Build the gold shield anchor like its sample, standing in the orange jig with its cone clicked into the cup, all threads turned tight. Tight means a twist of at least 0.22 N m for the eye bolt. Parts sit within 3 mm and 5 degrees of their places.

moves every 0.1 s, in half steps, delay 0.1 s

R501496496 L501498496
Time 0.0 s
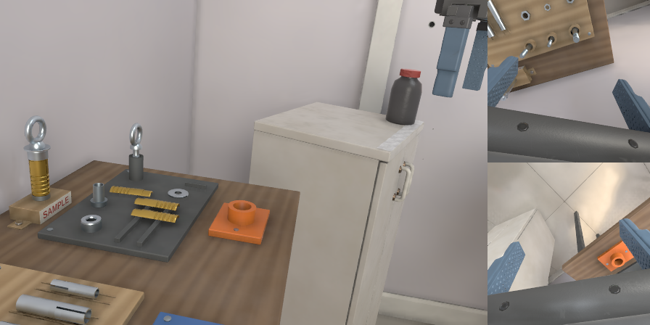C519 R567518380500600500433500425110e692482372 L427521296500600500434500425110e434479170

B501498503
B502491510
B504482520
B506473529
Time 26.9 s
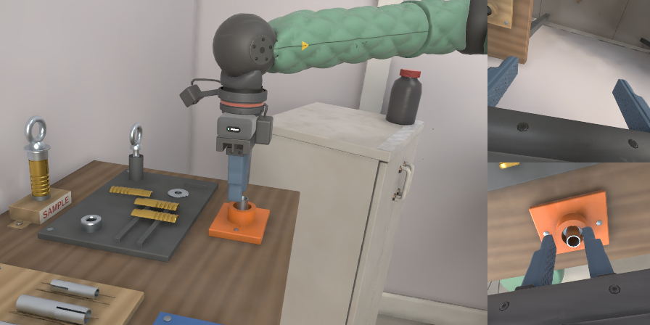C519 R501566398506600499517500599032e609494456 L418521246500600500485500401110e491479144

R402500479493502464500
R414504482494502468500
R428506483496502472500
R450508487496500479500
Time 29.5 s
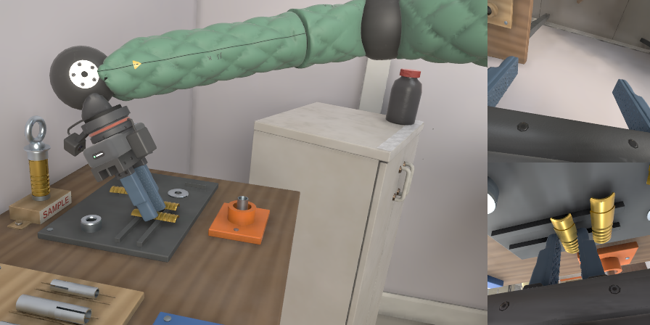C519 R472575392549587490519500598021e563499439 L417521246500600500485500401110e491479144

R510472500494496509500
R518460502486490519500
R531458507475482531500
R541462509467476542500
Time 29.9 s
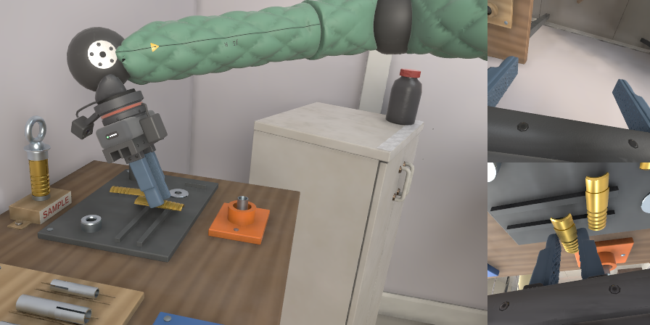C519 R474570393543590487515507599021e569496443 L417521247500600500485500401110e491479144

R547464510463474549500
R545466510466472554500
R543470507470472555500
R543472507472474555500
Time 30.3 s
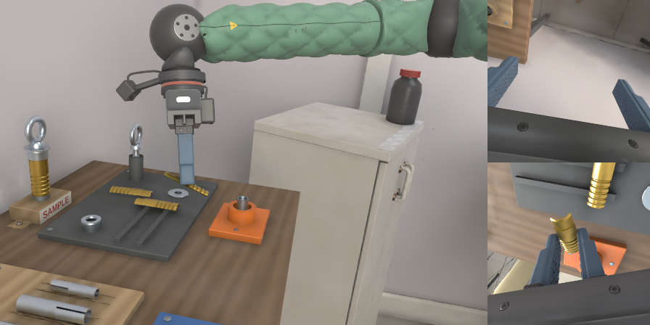C519 R484562395509594468484533593021e596497453 L418521246500600500485500401110e491479144

R545472510475474558500
R547474512477474561500
R547478512481476561500
R547480510483478562500
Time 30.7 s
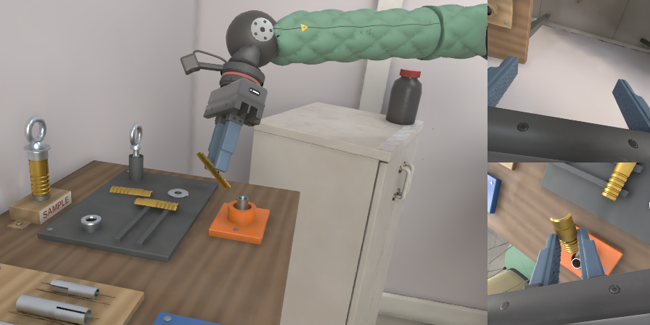C519 R494557398477584450450534580021e625496458 L418521246500600500485500401110e491480144

R547486510485478562500
R543494511490482559500
R539508510492486556500
R535520509494490548500
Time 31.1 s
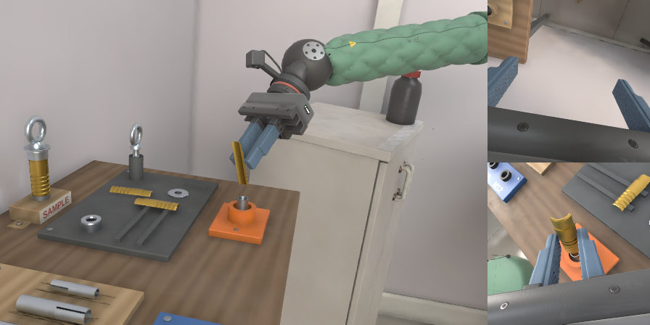C519 R504555400452562438428513568021e650492457 L417521246500600500485500401110e491480144

R523526507497494532500
R510524502499496514500
R504516499
hold
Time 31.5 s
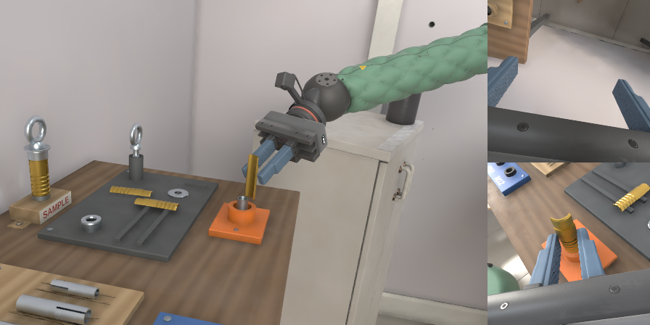C519 R508560402443550434424500565021e657491455 L417521246500600500485500401110e491480144

hold
hold
hold
R497496495499500504500
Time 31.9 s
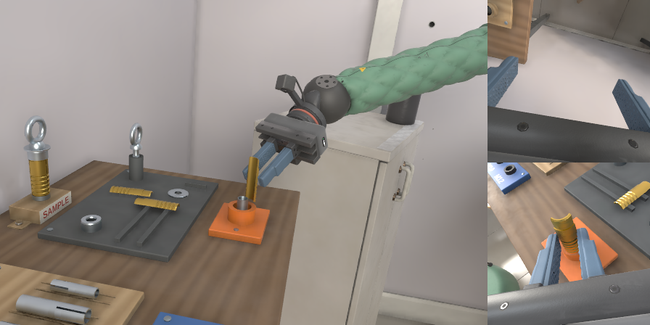C519 R508561402444550434424500565021e657491455 L417521247500600500485500401110e491480144

R493498492497500505500
R494500491495500503500
R497500493495500503500
R501502496
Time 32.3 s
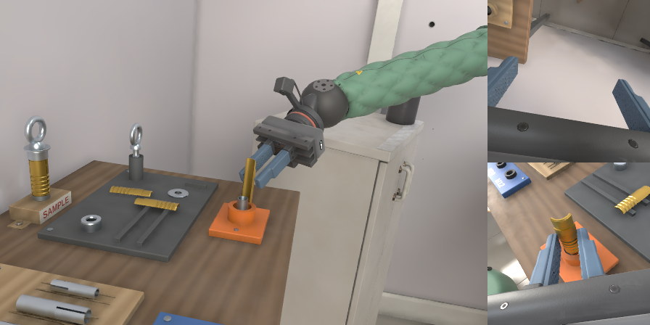C519 R507562401442547433424500565021e656492456 L417521246500600500485500401110e491480144

R500506498
R500506498
R500506498
hold
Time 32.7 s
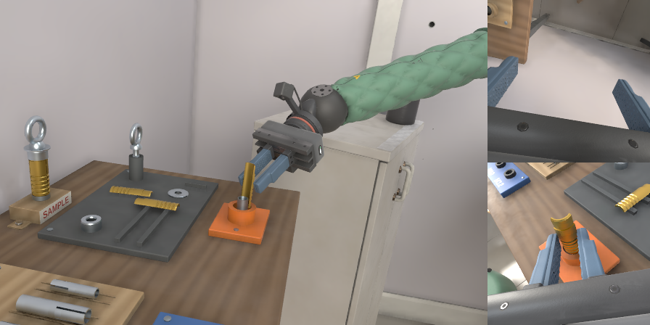C519 R506564401442546432424500565021e655492456 L417521246500600500485500401110e491480144

hold
hold
R503502497
R503508497502500498500
R500508498
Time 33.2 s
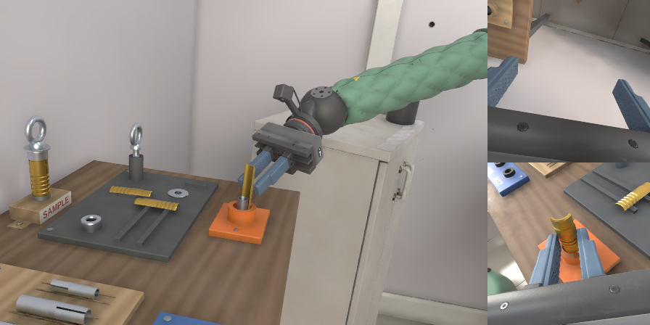C519 R506565401442546433424500565021e655492456 L417521246500600500485500401110e491480144

R500510498503500497510
R500510498503500497507
R500506498
hold
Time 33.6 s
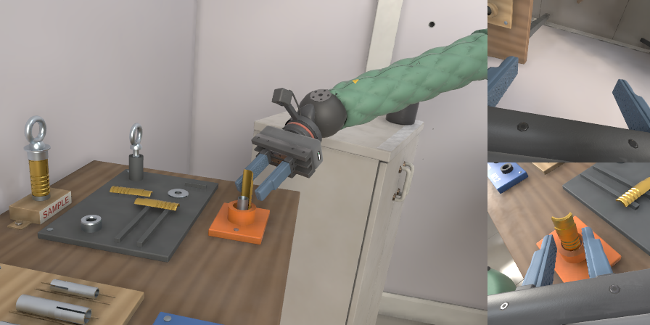C519 R506566400443547433424500565028e654493456 L417521246500600500485500401110e491480144

hold
hold
hold
hold
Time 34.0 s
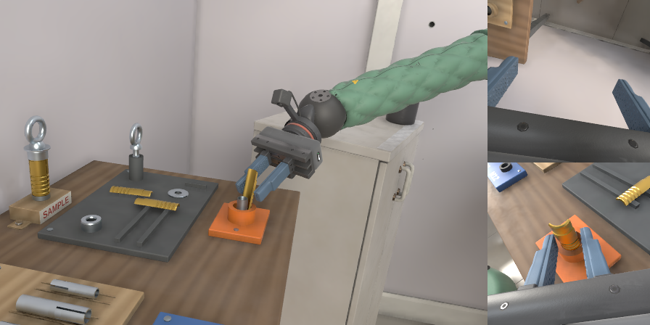C519 R506567400443548433424500565028e654493456 L417521246500600500485500401110e491480144

R503494503
R509488506
R517478514
R516468520502502500504e517502495 Le494506511
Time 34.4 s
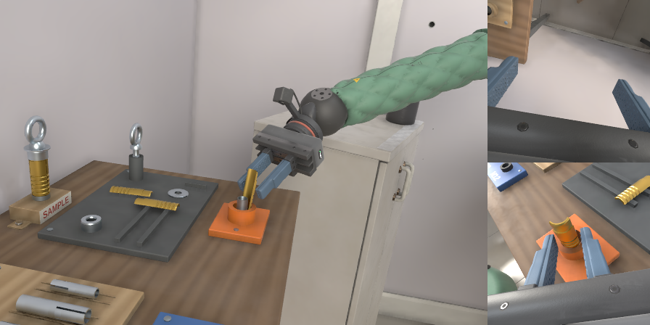C519 R507566401443548433424500565028e655492456 L417521247500600500485500401110e491480144

R493444523503510495500
R465426521507522487500
R443450517508530483500
R432480514508534483500
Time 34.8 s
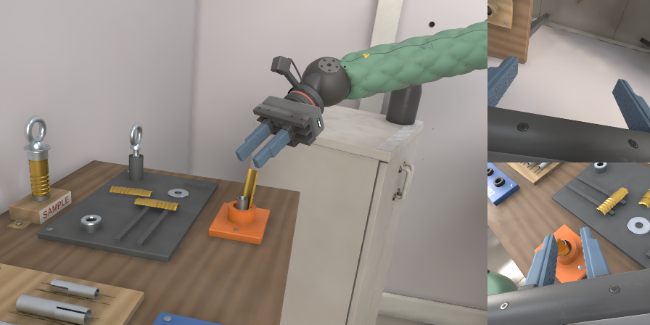C519 R505555406440552440430501571028e659491455 L418521246500600500485500401110e491480144

R425500515507538485500
R424510512507540487500
R428518513506540489500
R426520513506540493500
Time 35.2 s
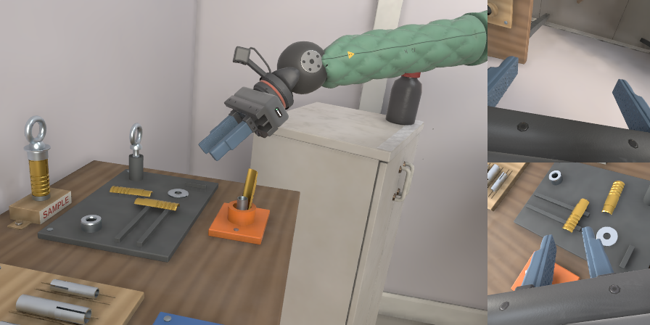C519 R487555410432564463455504589032e647493457 L417521247500600500485500401110e491480144

R426524511505542497500
R422532512504544499500
R424536512504542501500e402530498
R429534509503538503500
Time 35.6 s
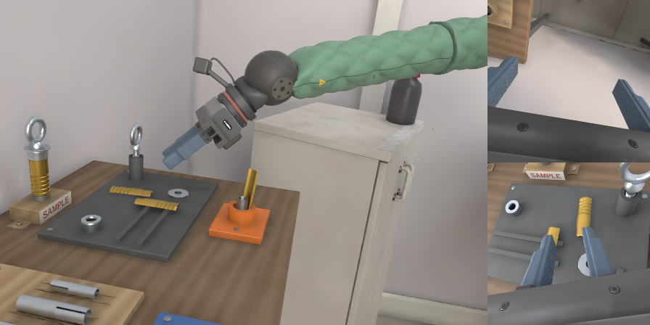C519 R470562413426566487485502599032e631498458 L417521246500600500485500401110e491480144

R441530510505534505500
R462526506503524503500
R481518504502514502500
R494506501
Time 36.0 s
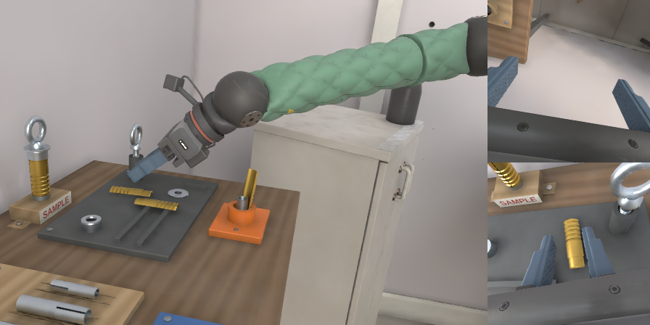C519 R459568415424565503505500600032e617504457 L417521247500600500485500401110e491480144

R500500498
hold
hold
hold
hold
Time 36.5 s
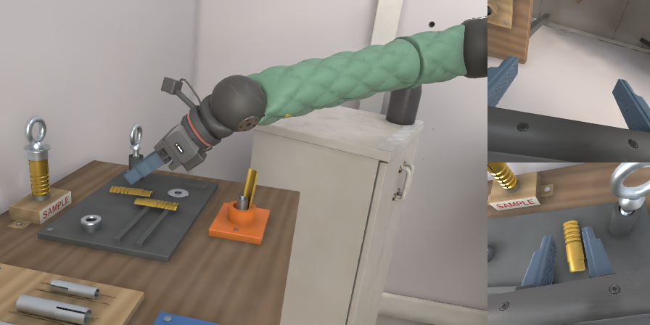C519 R457569416423564506507500600032e615505457 L417521246500600500485500401110e491480144

R502508498500502500500
R502518498
R502522498
R502518500
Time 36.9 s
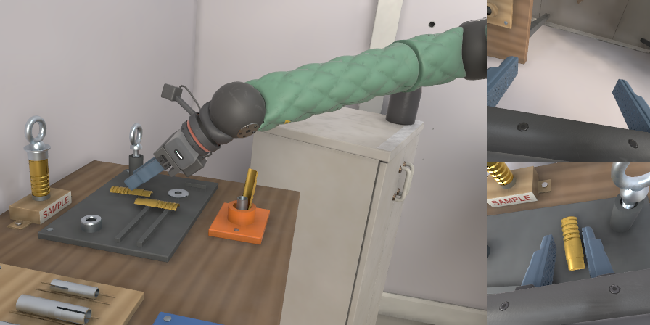C519 R457573416423564506508500600032e615506456 L417521246500600500485500401110e491480144

R502514500
R502508498
hold
R500500498500500498485
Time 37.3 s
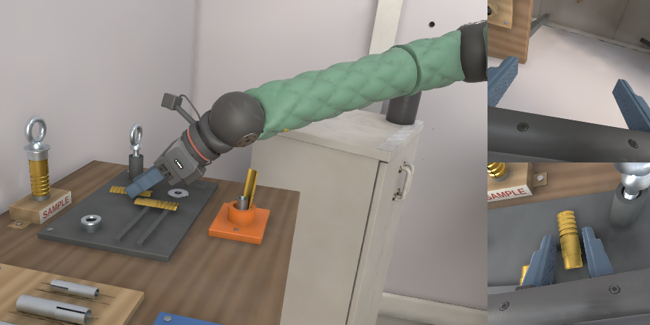C519 R458576416423564506508500600032e614507456 L417521246500600500485500401110e491480144

hold
hold
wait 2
R502500498500500500495
hold
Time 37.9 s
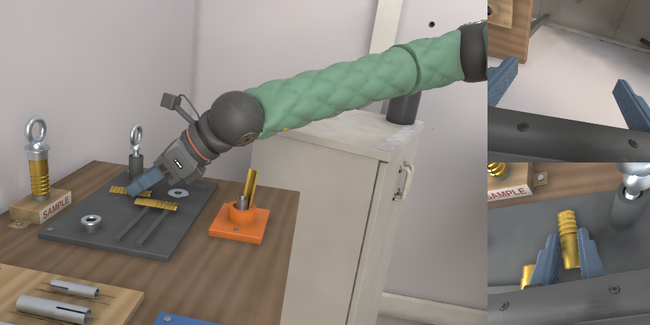C519 R458576416424564506508500600020e614507456 L417521246500600500485500401110e491480144

hold
R502492498
R502484498500500498500
R511470494499500487500
R527462487496502472500
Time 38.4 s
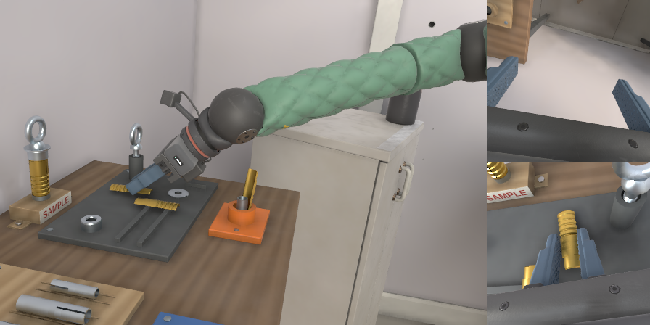C519 R458574416425566506508500600020e614506456 L417521247500600500485500401110e491480144

R543462482493502456500
R554468477490502443500e460480496
R559474472489502436500e444480492
R561476472491502435500
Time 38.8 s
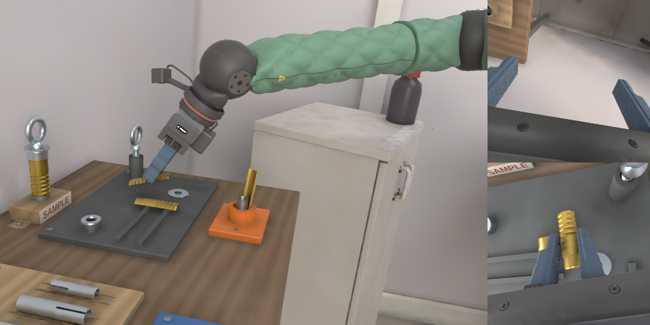C519 R466568413447585503510503599020e612502456 L417521246500600500485500401110e491480144

R561476474491502435500
R563474474491502437500
R563474474491502435500
R565476475492504433500
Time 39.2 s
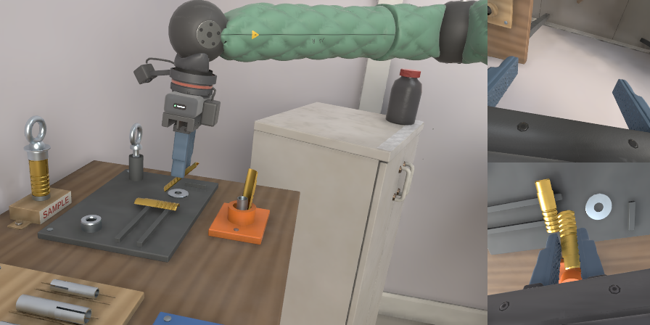C519 R481563407498600496514504599020e602499455 L417521247500600500485500401110e491480144

R561478474493504435500e425502478
R558480476493502437500e433500480
R556486477494502441500
R547494481496502450500e443508480
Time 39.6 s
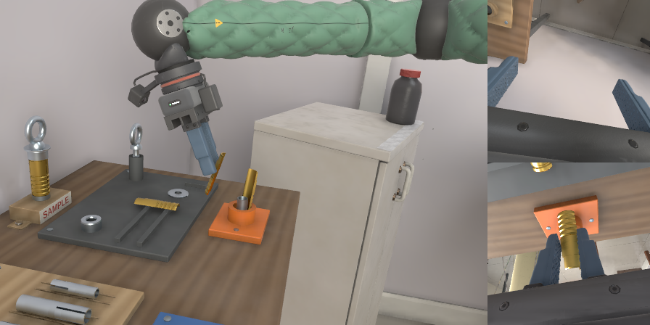C519 R494559402544589490517503598020e590498451 L417521246500600500485500401110e491479144

R530502486499502465500e456494485
R520510492498500479500e464498486
R509506496500500492500e477502491
hold
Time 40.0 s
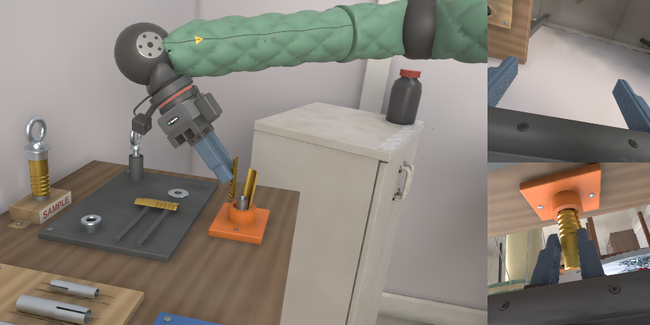C519 R499560399563577488518501598020e583498449 L417521246500600500485500401110e491480144

hold
hold
R507498497498500498500
R513500497497500495500e487496495
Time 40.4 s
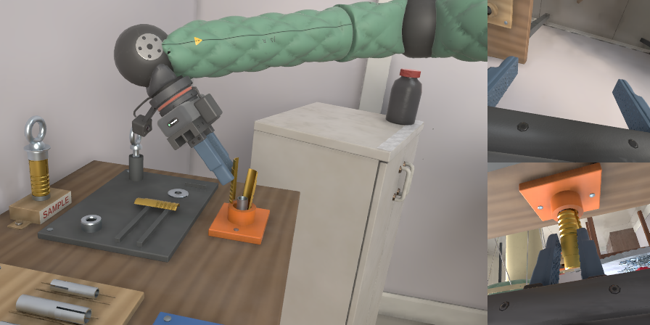C519 R499561399563577488518500598020e583497449 L417521246500600500485500401110e491480144

R511500498497502495500e487492495
R507498497499502496500e481490492 Le493508513
R505502497e477492491
R502506498e479494493
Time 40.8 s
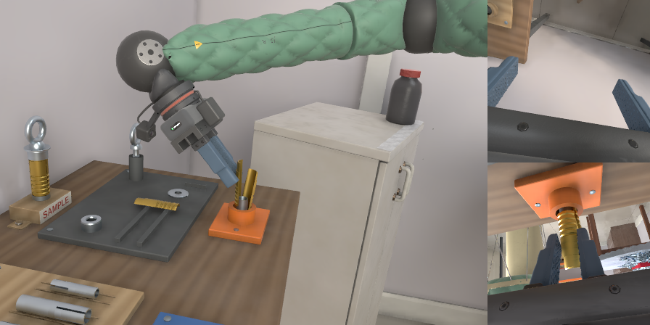C519 R501562399566574486519501598020e583495449 L417521246500600500485500401110e491480144

R500508498e479492492 Le493508515
R500506498e481494494
hold
hold
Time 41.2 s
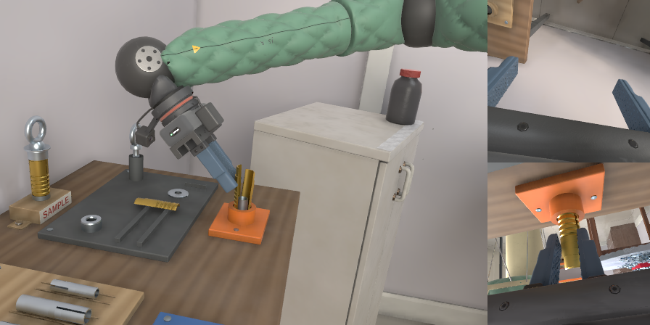C519 R501564399566574486519501598020e582492449 L417521247500600500485500401110e491480144

hold
hold
hold
hold
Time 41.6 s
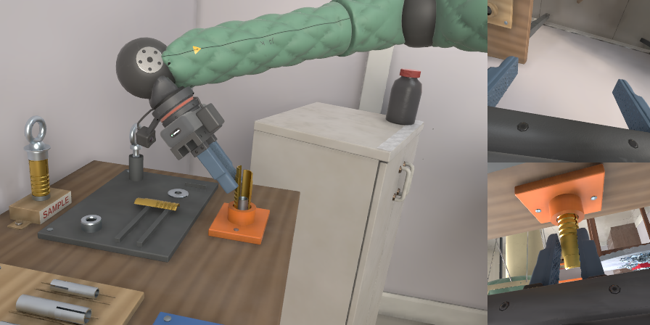C519 R501564399566574486519501598020e582492449 L417521246500600500485500401110e491480144

hold
R502502498
R502508498500500502500
R503508497
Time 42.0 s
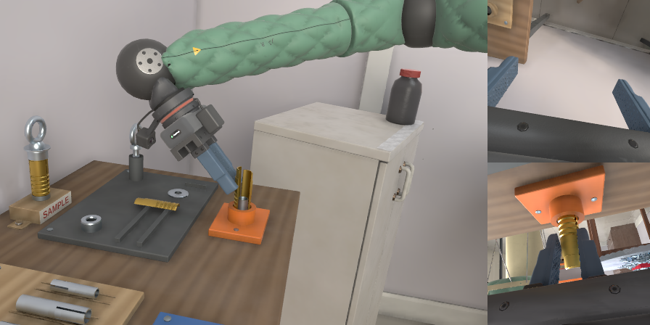C519 R501564399566574486519501598020e582493449 L417521246500600500485500401110e491480144

R505506497502500502510
R503502497502500502508
R502502498
hold
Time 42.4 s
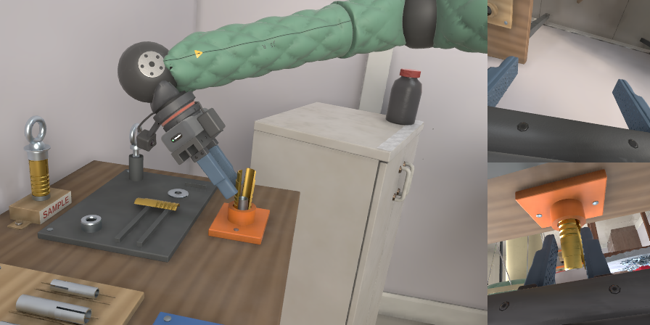C519 R501566399565575486519501598028e582493449 L417521246500600500485500401110e491480144

hold
hold
hold
hold
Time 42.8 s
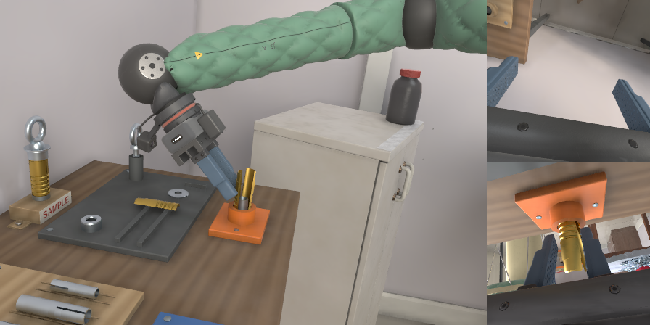C519 R502566399565575486519501598028e582493449 L417521247500600500485500401110e491480144

R496494499
R490490500
R477482503
R458478505502500502504
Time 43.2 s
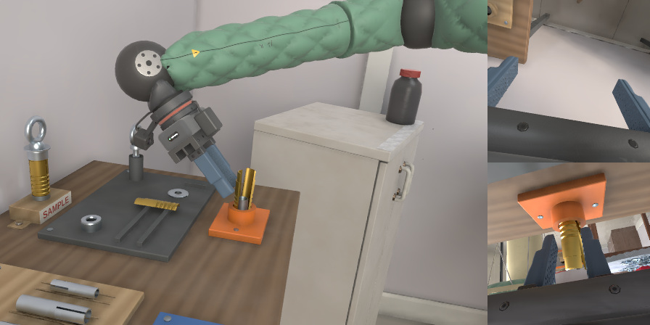C519 R500565400565575486519501598028e581493449 L417521246500600500485500401110e491480144

R423488506505500515500
R396502507506498528500e435496470
R396514507507498532500e439498471
R415520507508500530500
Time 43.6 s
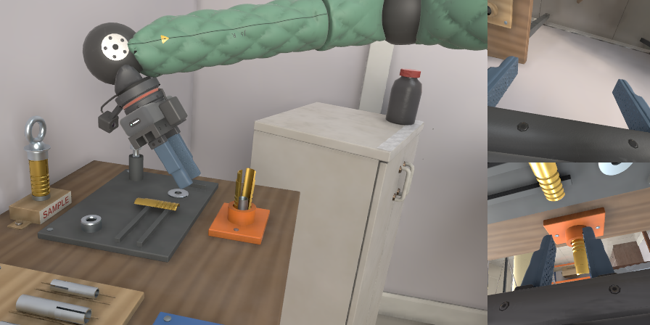C519 R481564401554583489519501598032e572492445 L417521246500600500485500401110e491480144

R442520504507500524500
R469516502503500513500
R488508499503500507500
hold
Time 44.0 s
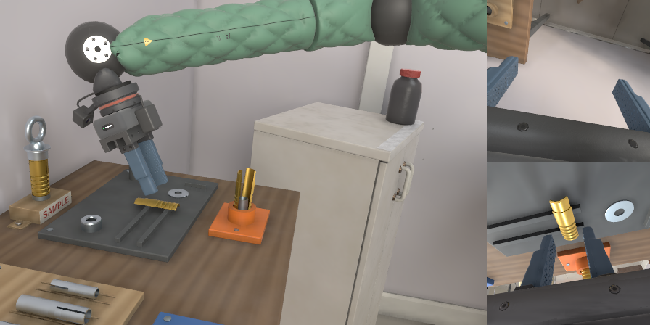C519 R471569402543590492519500598032e567492442 L417521247500600500485500401110e491480144

hold
hold
R503506497496500489500
R505516497495500476500
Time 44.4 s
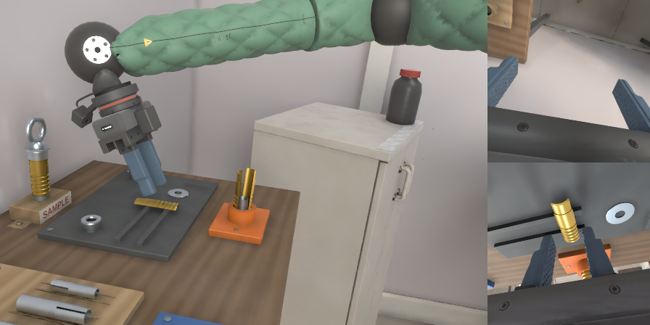C519 R470569402542590492519500598032e567492442 L417521246500600500485500401110e491480144

R505518495495500476500
R505514495497500483500
R506510499498500489500
R502506498
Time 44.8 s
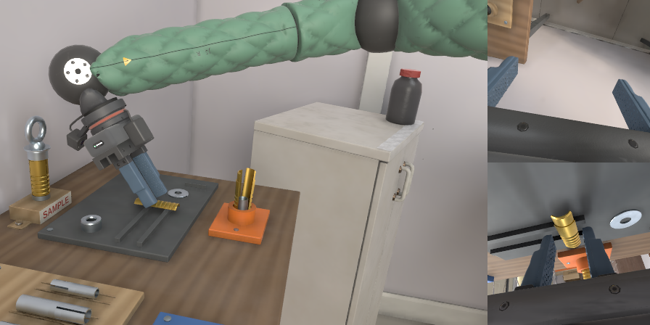C519 R471574402556582489519500598032e561495438 L417521247500600500485500401110e491480144

hold
R502500498
R502500498502500500485
hold
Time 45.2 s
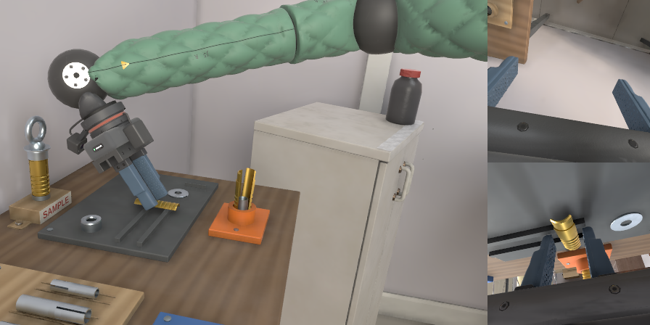C519 R471574402557582489519500598032e560496438 L417521246500600500485500401110e491480144

hold
R502500500500500502500
hold
R502500498500500500495
